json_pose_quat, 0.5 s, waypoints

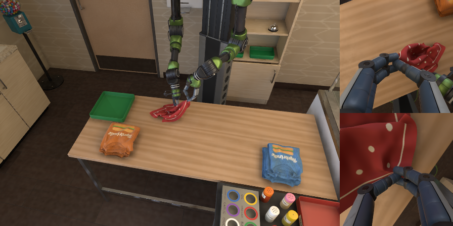R 371 2 32, -1 -2 -100, -57 -82 2, 0, tips 0 0 139, 12 2 143, -12 1 143. L 437 166 231, 42 1 -91, 3 -100 0, 0, tips 0 1 139, 12 -4 145, -12 0 143. Base. Camera 1240 780 1190, -49 -48 -73, -65 76 -6
{"right": {"position": [0.371, 0.002, 0.032], "rotation": [0.010, 0.954, -0.298, 0.000], "gripper": 0.000, "thumb": [0.000, 0.000, 0.139], "index": [0.012, 0.002, 0.143], "middle": [-0.012, 0.001, 0.143]}, "left": {"position": [0.437, 0.166, 0.231], "rotation": [0.004, -0.977, -0.012, -0.215], "gripper": 0.000, "thumb": [0.000, 0.001, 0.139], "index": [0.012, -0.004, 0.145], "middle": [-0.012, 0.000, 0.143]}, "base": [0.000, 0.000, 0.000]}

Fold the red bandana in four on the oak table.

{"right": {"position": [0.379, -0.005, 0.079], "rotation": [-0.010, 0.963, -0.267, 0.025], "thumb": [0.000, 0.017, 0.128], "index": [0.012, -0.012, 0.135], "middle": [-0.012, -0.013, 0.135]}, "left": {"position": [0.436, 0.169, 0.236], "thumb": [0.000, -0.017, 0.128], "index": [0.012, 0.015, 0.134], "middle": [-0.012, 0.014, 0.134]}}
